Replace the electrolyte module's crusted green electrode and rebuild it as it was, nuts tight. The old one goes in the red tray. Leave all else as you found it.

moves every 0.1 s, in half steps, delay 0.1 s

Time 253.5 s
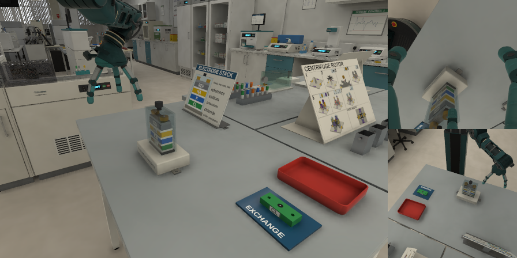C524 R432548429500600500574500567148t500416653i573542653m427542653e440478376

hold
R500494500e500494500
R500480500e500482500
R500464500e500468500
R500452500e500462500
R499448498e500454500
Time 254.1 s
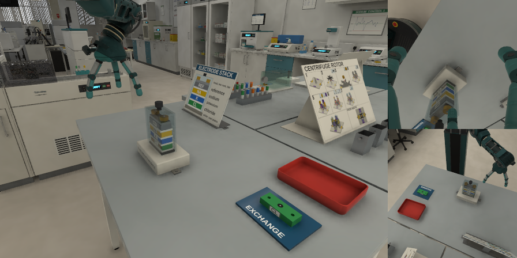C524 R432543430500600500574500567148t500416653i573542653m427542653e440474377

R501450498e500450500
R501454498e500452500
R501464498e500458500
R499480498e501470502
hold
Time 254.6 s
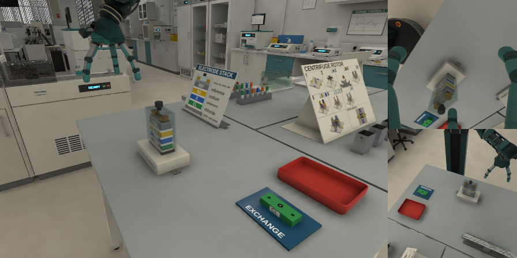C524 R432531429500600500574500567148t500416653i573542653m427542653e440463376

hold
hold
R501498502
hold
hold
R503500503502498501500
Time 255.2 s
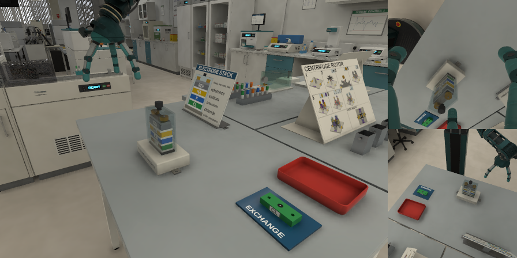C524 R432531430500600500574500567148t500416653i573542653m427542653e440461377

R505502509506494500500
R509504516511490501500
R512504522515484500500e502516493
R516504527519480501500e506522492
R517506531523478500500e506522490
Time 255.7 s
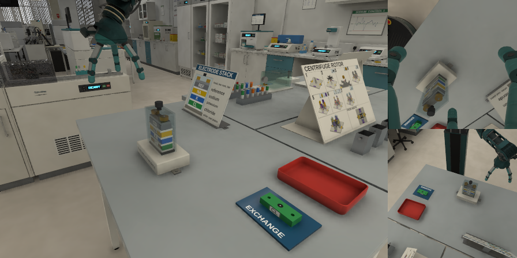C524 R434532433499600509568494573148t500416653i573542653m427542653e441461376

R520504534527474501500
R522504535529468500500
R524502537531464498500
R526498536532460496500
R526498534531456494500
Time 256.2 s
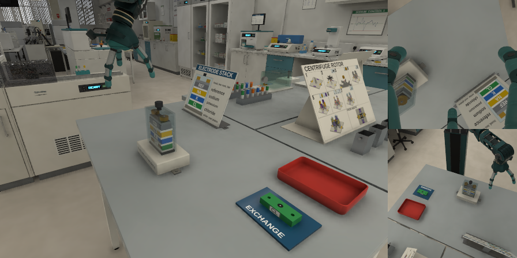C524 R439532443493594533545474585148t500416653i573542653m427542653e443467374

R527494530533452493500
R528492526533448491500
R527492517532446487500
R528492511529444484500
R530494502526442481500
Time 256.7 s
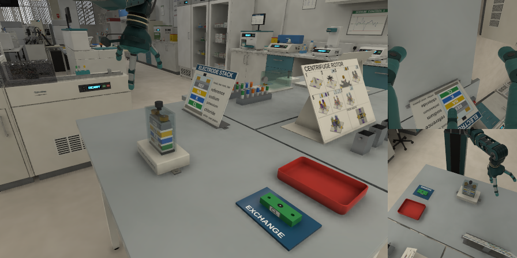C524 R446530450480583552502447585148t500416653i573542653m427542653e447475371

R530492496523440479500
R532496487518438476500
R535498478516438475500
R537500469511438472500
R542502462506440469500
